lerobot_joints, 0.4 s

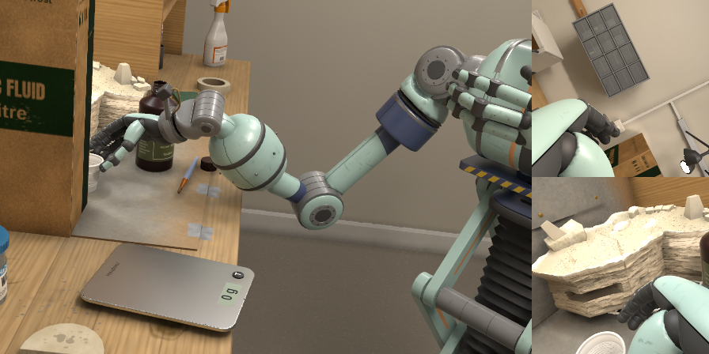R joints 23 23 20 105 -24 -87 97, 548 -604 63, 71 -27 -65, -36 -93 -1, 74, tips 15 2 124, 21 91 126, 4 91 125, -12 91 122. L joints 52 39 -20 123 85 -43 96, 475 61 397, -20 -97 17, -98 20 4, 96, tips 15 12 123, 21 -106 124, 4 -106 125, -13 -107 122. Torso joints 341. Camera 1258 432 589, -69 -61 -39, -70 70 13
{"right_j1.pos": 22.6, "right_j2.pos": 23.0, "right_j3.pos": 19.9, "right_j4.pos": 105.0, "right_j5.pos": -23.6, "right_j6.pos": -87.0, "right_j7.pos": 97.1, "right_grip.pos": 77, "right_thumb_x.pos": 15.1, "right_thumb_y.pos": 2.3, "right_thumb_z.pos": 124.5, "right_index_x.pos": 21.0, "right_index_y.pos": 91.4, "right_index_z.pos": 125.6, "right_middle_x.pos": 4.1, "right_middle_y.pos": 91.3, "right_middle_z.pos": 125.3, "right_ring_x.pos": -12.4, "right_ring_y.pos": 91.5, "right_ring_z.pos": 121.6, "left_j1.pos": 51.5, "left_j2.pos": 38.8, "left_j3.pos": -20.2, "left_j4.pos": 123.4, "left_j5.pos": 85.5, "left_j6.pos": -43.2, "left_j7.pos": 95.6, "left_grip.pos": 100, "left_thumb_x.pos": 15.0, "left_thumb_y.pos": 12.0, "left_thumb_z.pos": 123.1, "left_index_x.pos": 21.1, "left_index_y.pos": -105.6, "left_index_z.pos": 124.2, "left_middle_x.pos": 4.0, "left_middle_y.pos": -106.2, "left_middle_z.pos": 125.3, "left_ring_x.pos": -12.6, "left_ring_y.pos": -106.9, "left_ring_z.pos": 121.5, "t1.pos": 341.1}

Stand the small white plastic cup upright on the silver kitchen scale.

{"right_j1.pos": 24.1, "right_j2.pos": 22.5, "right_j3.pos": 18.9, "right_j4.pos": 98.2, "right_j5.pos": -24.8, "right_j6.pos": -81.5, "right_j7.pos": 99.8, "right_grip.pos": 77, "right_thumb_x.pos": 15.1, "right_thumb_y.pos": 2.6, "right_thumb_z.pos": 123.9, "right_index_x.pos": 21.0, "right_index_y.pos": 91.6, "right_index_z.pos": 125.6, "right_middle_x.pos": 4.1, "right_middle_y.pos": 91.6, "right_middle_z.pos": 125.3, "right_ring_x.pos": -12.5, "right_ring_y.pos": 92.1, "right_ring_z.pos": 121.7, "left_j1.pos": 51.5, "left_j2.pos": 38.8, "left_j3.pos": -20.2, "left_j4.pos": 123.4, "left_j5.pos": 85.5, "left_j6.pos": -43.2, "left_j7.pos": 95.6, "left_grip.pos": 100, "left_thumb_x.pos": 15.0, "left_thumb_y.pos": 12.0, "left_thumb_z.pos": 123.1, "left_index_x.pos": 21.1, "left_index_y.pos": -105.6, "left_index_z.pos": 124.2, "left_middle_x.pos": 4.0, "left_middle_y.pos": -106.2, "left_middle_z.pos": 125.3, "left_ring_x.pos": -12.6, "left_ring_y.pos": -106.9, "left_ring_z.pos": 121.5, "t1.pos": 341.1}
